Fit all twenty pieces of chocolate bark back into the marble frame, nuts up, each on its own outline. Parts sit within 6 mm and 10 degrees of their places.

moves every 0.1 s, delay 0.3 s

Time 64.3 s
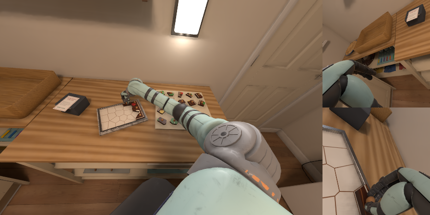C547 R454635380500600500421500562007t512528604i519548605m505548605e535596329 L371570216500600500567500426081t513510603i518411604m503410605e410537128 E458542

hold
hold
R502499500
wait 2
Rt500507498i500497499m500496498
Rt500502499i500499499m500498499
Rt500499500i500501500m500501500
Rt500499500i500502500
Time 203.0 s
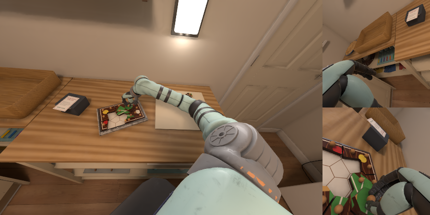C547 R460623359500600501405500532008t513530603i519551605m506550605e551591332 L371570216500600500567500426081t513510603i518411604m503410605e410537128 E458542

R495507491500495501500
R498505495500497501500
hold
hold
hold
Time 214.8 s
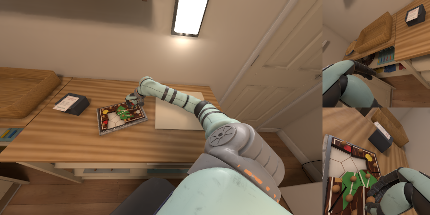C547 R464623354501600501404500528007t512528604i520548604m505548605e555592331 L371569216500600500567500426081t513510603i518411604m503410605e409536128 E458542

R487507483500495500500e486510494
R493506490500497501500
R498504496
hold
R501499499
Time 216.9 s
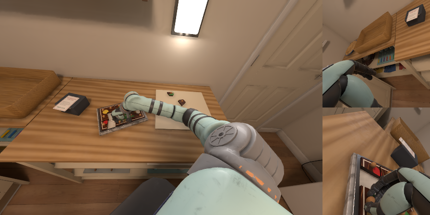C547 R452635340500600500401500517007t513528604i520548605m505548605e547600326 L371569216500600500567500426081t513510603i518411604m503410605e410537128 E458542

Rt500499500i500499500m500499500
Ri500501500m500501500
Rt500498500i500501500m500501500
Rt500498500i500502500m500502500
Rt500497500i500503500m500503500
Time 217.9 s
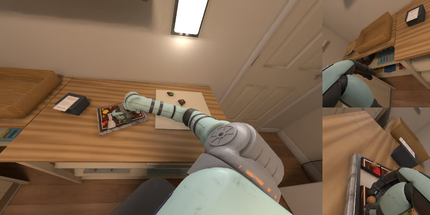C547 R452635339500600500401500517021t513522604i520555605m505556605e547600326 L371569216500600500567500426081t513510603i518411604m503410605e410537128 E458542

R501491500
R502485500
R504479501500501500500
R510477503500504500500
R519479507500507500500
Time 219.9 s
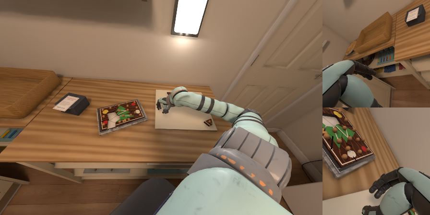C547 R518622356499600500447500584024t513521604i520557605m505558605e601581310 L371569216500600500567500425081t513510603i518411604m503410605e409536129 E458542

R552500500500518499500
R552500499500518499500
R551499498500519499500
R552499496500519499500
R552500495500518499500
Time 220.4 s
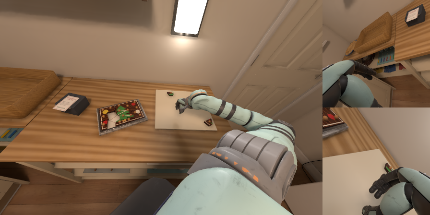C547 R545622356499600500477500597024t513521604i520557605m505558605e614577293 L371569216500600500567500425081t513510603i518411604m503410605e409536129 E458542

R551501494500518499500
R551501493500519499500
R550503492500518499500
R547506492500517499500
R540509492500514499500
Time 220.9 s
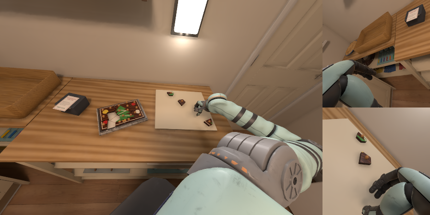C547 R573622354499600500512500599024t513521604i520557605m505558605e619576274 L371569216500600500567500426081t513510603i518411604m503410605e409536129 E458542

R530512493500511499500
R520512496500508499500
R511511498
R505507498500502500500
R502502499
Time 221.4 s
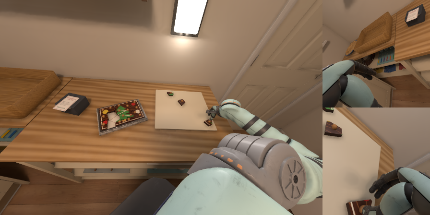C547 R592628351500600500535500594024t513521604i520557605m505558605e619578263 L371569216500600500567500426081t513510603i518411604m503410605e409536129 E458542

R501500500
hold
hold
R500505499
R500511499
R500511500
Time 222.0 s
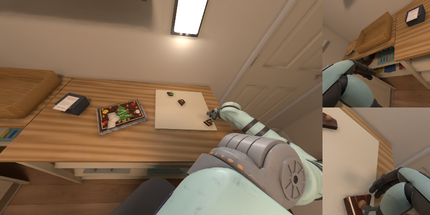C547 R593630350500600500536500593024t513521604i520557605m505558605e619579262 L371569216500600500567500426081t513510603i518411604m503410605e409536129 E458542

R499509500
R500507500
R500505499
hold
hold
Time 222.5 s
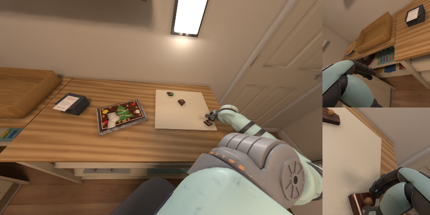C547 R593636350500600500536500593024t513521604i520557605m505558605e617583262 L371569216500600500567500426081t513510603i518411604m503410605e409536129 E458542

Ri499501500
Rt500499500
Rt500502500i500498500m500498500
Rt500504500i500496500m500495500
hold
Rt500504500i500496500m500495500
R501500501t500504500i500496500m500495500
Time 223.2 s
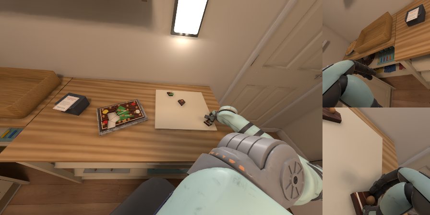C547 R593636350500600500536500593021t512522604i520556605m505556605e617583262 L371569216500600500567500426081t513510603i518411604m503410605e409536129 E458542

Rt500504500i500496500m500495500
Rt500504500i500496500
Rt500505500i500496500m500501500
Rt500502500i500499500m500499500
Rt501505499i499498499m500497499
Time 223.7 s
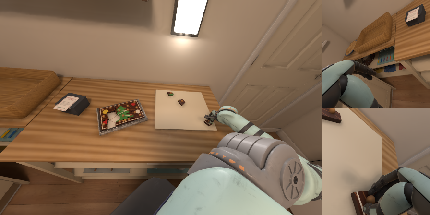C547 R593636350500600500536500593011t513526605i520551605m505550606e617583262 L371569216500600500567500426081t513510603i518411604m503410605e409536129 E458542

Rt501508497i499496498m500495498
Rt501510496i499495498m500494497
hold
R500495500t501510497i499495499m500494498
R500488500
R498480500500499500500
R494474500500498500500
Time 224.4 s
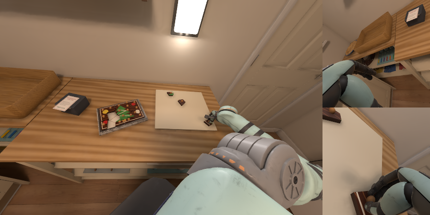C547 R593636350500600500536500593007t513529604i520549605m505548605e617583262 L371569216500600500567500426081t513510603i518411604m503410605e409536129 E458542

R484475503500496500500
R474479505500494500500
R464485506500491500500
R455491507500489500500
R450496507500487500500
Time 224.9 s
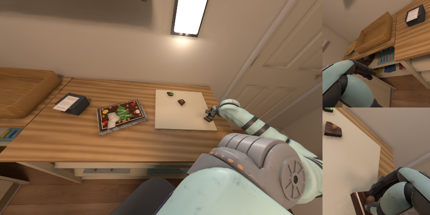C547 R586624351500600500531500595007t513529604i520549605m506548605e620577266 L371569216500600500567500426081t513510603i518411604m503410605e409536129 E458542

R447498506500486500500
R446498505500487501500
R446498503499487501500
R446498502499486501500
R446499501500486501500
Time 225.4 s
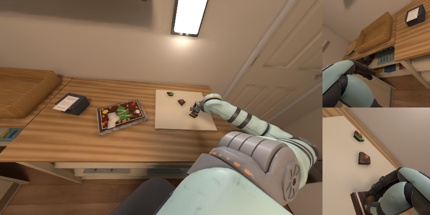C547 R558622355501600500508500600007t513529604i520549605m506548605e616579285 L371569216500600500567500426081t513510603i518411604m503410605e409536129 E458542

R446499500500487501500
R446498499500486501500
R446498497500486501500e469514531
R446498495500486501500e465518528
R446498494499486501500e462518525
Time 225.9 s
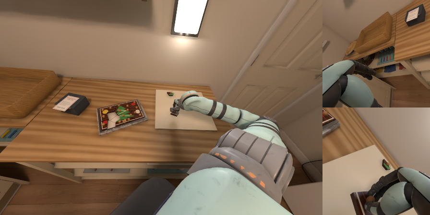C547 R529623355501600500482500598007t513529604i520549605m506548605e603582307 L371569216500600500567500426081t513510603i518411604m503410605e409536129 E458542

R446498493499486501500
R446498492500487502500
R446499491500487502500
R447499490500486501500
R447498488500486501500
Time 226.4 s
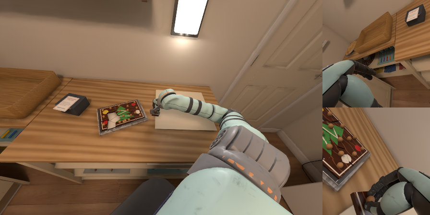C547 R499623353501600500458500591007t513529604i520549605m506548605e581591321 L371570216500600500567500426081t513510603i518411604m503410605e409536129 E458542

R447498486499486501500t500509497
R447499485499486501500
R447500484500486501500
R448500483500486501500
R451501484500487501500
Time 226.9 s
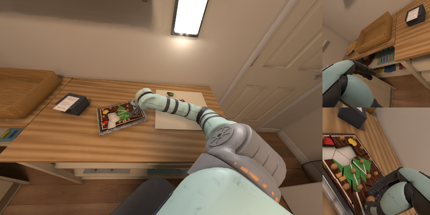C547 R470623347501600500436501577007t513529604i520549605m506548605e557597327 L371570216500600500567500426081t513510603i518411604m503410605e409536129 E458542

R456503484500488502500
R466506486500491502500
R475508489500493501500
R485508493499495501500
R493506497
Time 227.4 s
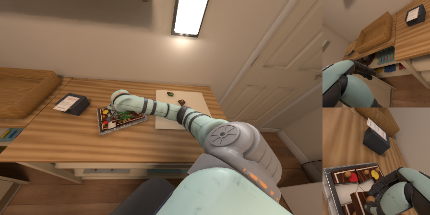C547 R445625339501600501421500561007t513529604i520549605m506548605e536598327 L371570216500600500567500426081t513510603i518411604m503410605e410537128 E458542

R498502498
hold
hold
hold
R501503500500499500500
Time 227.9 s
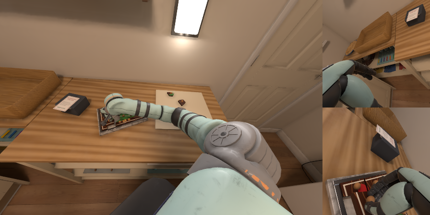C547 R440628337500600500418500557007t513529604i520549605m506548605e532599325 L371570216500600500567500426081t513510603i518411604m503410605e410537128 E458542

R501507500
R502508500
R502508500
R501508500
R501507500
R501505499
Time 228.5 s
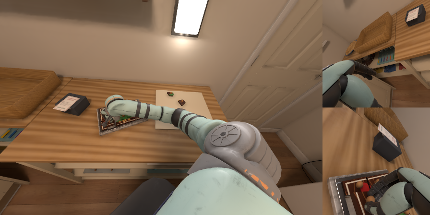C547 R440631337500600500418500557007t513529604i520549605m506548605e533600324 L371570216500600500567500426081t513510603i518411604m503410605e410537128 E458542

R501503498
R500501497
R499500497
R500500498
hold
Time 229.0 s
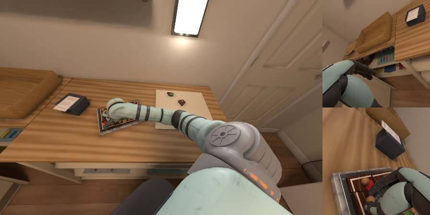C547 R440635336500600500418500557007t513529604i520549605m506548605e533602323 L371570216500600500567500426081t513510603i518411604m503410605e410537128 E458542

hold
Rt500507498i500497499m499496498
Rt500502499i500499499m500499499
Rt500499500i500501500m500501500
R501498499t500499500i500502500
Rt500498500i500502500m500502500
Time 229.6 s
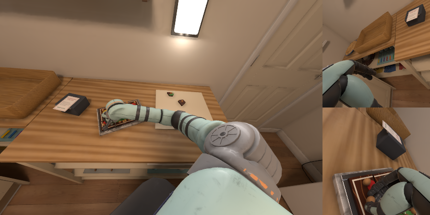C547 R440636336500600500418500557008t512528604i520549605m505548605e533602323 L371570216500600500567500426081t513510603i518411604m503410605e410537128 E458542

Rt500497500i500503500m500503500
Rt500494500i500506500m500508500
Ri500506500m500509500
Rm500506500
Rm500502500
R501498500i500501500
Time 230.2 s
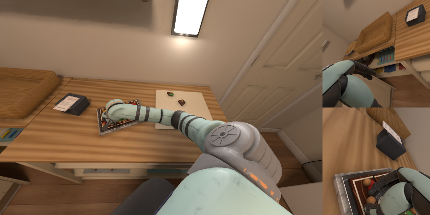C547 R440636336500600500418500557018t512524604i520554605m505554605e533602323 L371570216500600500567500426081t513510603i518411604m503410605e410537128 E458542

R501494500
R502489500
R503482501
R506477502
R515478507500502500500
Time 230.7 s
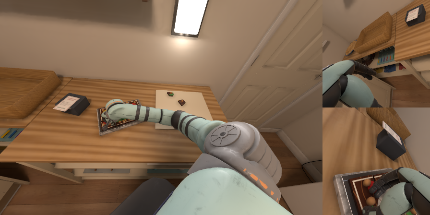C547 R439634336500600500418500557024t512521604i520557605m505558605e533601324 L371570216500600500567500426081t513510603i518411604m503410605e410537128 E458542

R525481512500503500500
R534487517500504500500
R540492521500506500500
R545496523500506500500
R547498524500506500500
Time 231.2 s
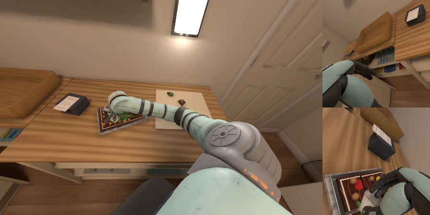C547 R447624340500600500419500559024t512521604i520558605m505558605e541598327 L371570216500600500567500426081t513510603i518411604m503410605e410537129 E458542

R548499524500507499500
R548499524500507499500
R547499524500507500500
R547499524500506500500
R547499524500506499500
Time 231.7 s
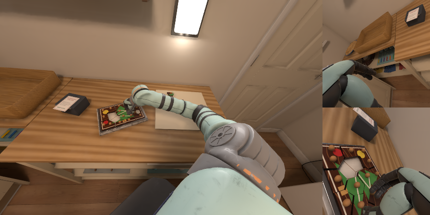C547 R472623353500600500427500569024t512521604i520558605m505558605e564593328 L371570216500600500567500426081t513510603i518411604m503410605e409537128 E458542

R547499524500507499500
R547499524500507500500
R548499523500507500500e530486488
R548499523500507499500e527487487
R547499524500507499500e523486488
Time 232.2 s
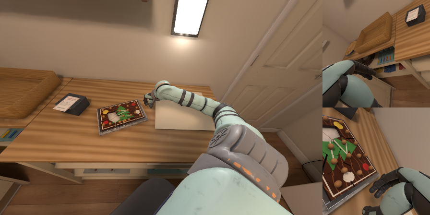C547 R498623366500600500436500577024t512521604i520558605m505558605e585584323 L371570216500600500567500426081t513510603i518411604m503410605e409537129 E458542

R546498524501506500500e520487488
R547499523501506500500e518489488
R547500523500507499500e515490490
R546501524500507499500e511493492
R544504522500506500500
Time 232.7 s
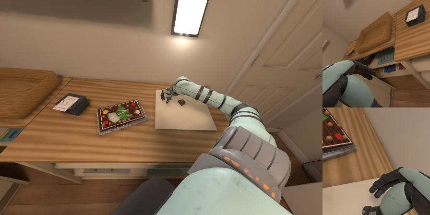C547 R524623379499600500446500584024t512521604i520558605m505558605e598577316 L371569216500600500567500425081t513510603i518411604m503410605e409536129 E458542

R540506520500506500500
R533510515501505499500
R524512511501503499500
R514511506500502499500
R507509503
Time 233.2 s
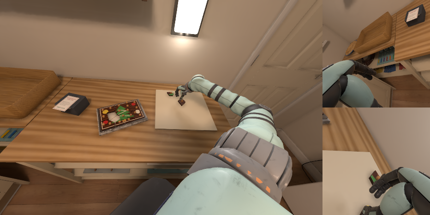C547 R547625392499600499457500590024t512521604i520558605m505558605e602575312 L371569216500600500567500426081t513510603i518411604m503410605e409536129 E458542

R503504501501501500500
hold
hold
hold
hold
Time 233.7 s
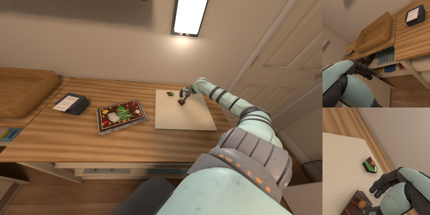C547 R553630394500600500459500591024t512521604i520558605m505558605e601577311 L371569216500600500567500426081t513510603i518411604m503410605e409536128 E458542

hold
R500498499
hold
R500498499
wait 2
R500504498
R501510497
R501511498
R500509499
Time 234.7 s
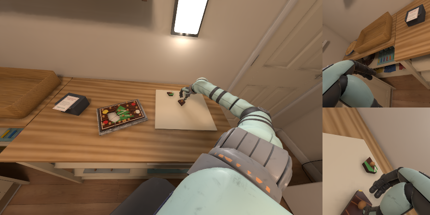C547 R553631394500600500459500591024t512521604i520558605m505558605e601578311 L371569216500600500567500426081t513510603i518411604m503410605e409536129 E458542

R500507499
R501505499
hold
Rt501500500
hold
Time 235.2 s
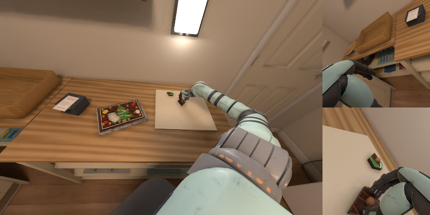C547 R553636394500600500459500591024t512521604i520557605m505558605e600581311 L371569216500600500567500426081t513510603i518411604m503410605e409536129 E458542

hold
Rt501504500i500496500m500495500
hold
Ri500495500m500495500
Rt500504500i500495500m500495500
Ri500495500m500495500
Rt500503500i500495500m500495500
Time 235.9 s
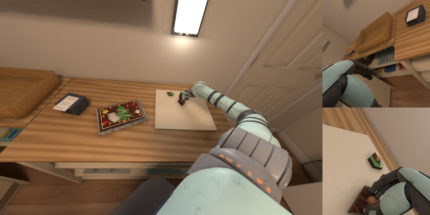C547 R553636394500600500459500591017t513524604i520554605m505554605e600581311 L371569216500600500567500426081t513510603i518411604m503410605e409536129 E458542

Rt500504500i500496500
Rt500504500m500501500
Rt500502499m500498499
Rt500506498i499498499m500496498
Rt501509497i499495498m500493497
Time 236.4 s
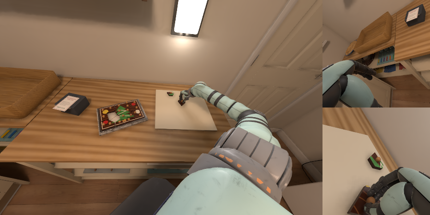C547 R553636394500600500459500591010t513527605i520549606m505550606e600581311 L371569216500600500567500426081t513510603i518411604m503410605e409536129 E458542

hold
R500496499t501510497
R500491499
R500484499t500508498i499497499m499495498
R498476498t500506498i499498499m499496498
R491473496
R481476493
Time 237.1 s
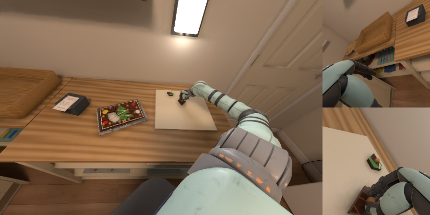C547 R553633394500600500459500591007t513528604i520547605m506549605e601579311 L371569216500600500567500426081t513510603i518411604m503410605e409536128 E458542

R471482489t500507498m500496499
R463489486499499500500t500508498i499497499
R457493485t500509497i499496499m500495498e486507512
R454496484500499500500e483512512
R453498482t500510497e480513513
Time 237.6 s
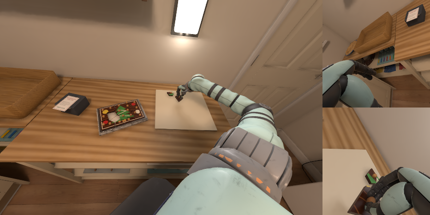C547 R540623389500600500459500591008t513528604i520548605m505549605e600574314 L371569216500600500567500426081t513510603i518411604m503410605e409536129 E458542

R452498482500499501500m499494498
R452498482
R452498482500499500500
R452498483
R452498483500499501500
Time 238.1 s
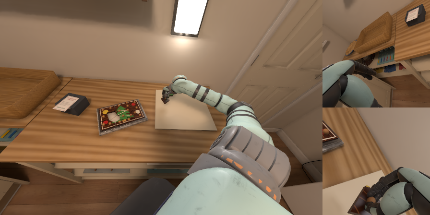C547 R514623380500600500458500591007t513528604i520547605m505548605e588581322 L371569216500600500567500426081t513510603i518411604m503410605e409536129 E458542

R452498482
R453498482
R453498482500499500500
R452498482500498500500
R453498483
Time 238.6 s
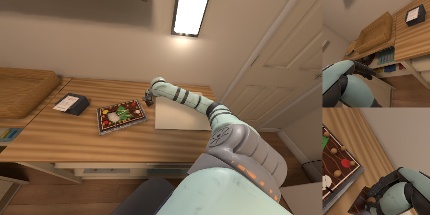C547 R487622371500600500457500590007t513528604i520547605m505548606e568590328 L371569216500600500567500426081t513510603i518411604m503410605e409536128 E458542

R453498483
R453499482500499501500
R453499482
R455501483
R458503485
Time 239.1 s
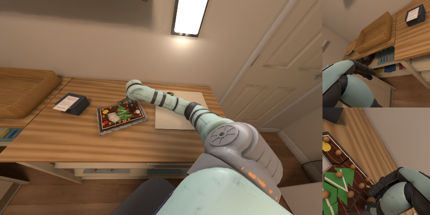C547 R460623362501600500455500589007t513528604i520547605m505548606e543594330 L371569216500600500567500426081t513510603i518411604m503410605e410536128 E458542

R464505487500499501500
R473506490
R483507493t499509498m500494497
R492507497
R497504498t499507498i500497499m500495497
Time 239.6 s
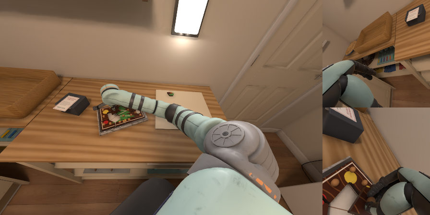C547 R439625354501600499454501589007t513528604i520547605m505548606e523595326 L371570216500600500567500426081t513510603i518411604m503410605e410537128 E458542

Rt499506498i500498499m500496498
hold
hold
hold
hold
